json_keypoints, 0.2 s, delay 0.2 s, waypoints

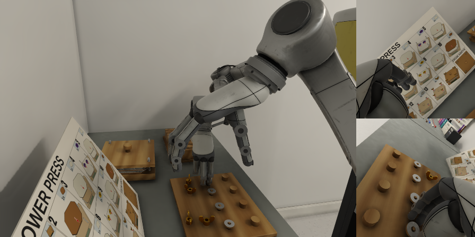R 476 -61 30, 0 0 -100, 12 99 0, 28, tips 15 28 134, 26 72 136, 7 73 136, -11 43 72. L 520 218 257, 0 0 -100, -100 0 0, 104, tips 9 10 133, 25 -112 135, 6 -113 135, -11 -113 131. Base. Camera 599 571 454, -5 -94 -33, -100 5 2
{"right": {"points": [475.8, -61.5, 149.6, 472.9, -85.0, 29.5, 478.7, -37.0, 29.7], "thumb": [14.9, 28.2, 134.4], "index": [25.5, 72.5, 136.0], "middle": [6.9, 72.8, 135.6], "ring": [-10.6, 43.4, 71.6]}, "left": {"points": [520.6, 218.0, 377.2, 458.3, 218.0, 257.4, 582.0, 218.0, 257.0], "thumb": [8.8, 10.0, 133.1], "index": [24.9, -112.4, 134.9], "middle": [6.5, -112.6, 135.3], "ring": [-11.3, -113.2, 131.3]}, "base": [0.0, 0.0, 0.000]}

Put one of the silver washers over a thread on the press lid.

{"right": {"points": [475.6, -61.6, 149.6, 473.9, -78.1, 29.6, 478.0, -44.3, 29.7], "thumb": [16.1, 35.1, 134.4], "index": [25.6, 62.6, 135.1], "middle": [6.9, 65.5, 135.6], "ring": [-10.6, 43.4, 71.7]}, "left": {"points": [520.4, 218.0, 377.5, 458.2, 218.0, 257.6, 581.9, 218.0, 257.3]}}
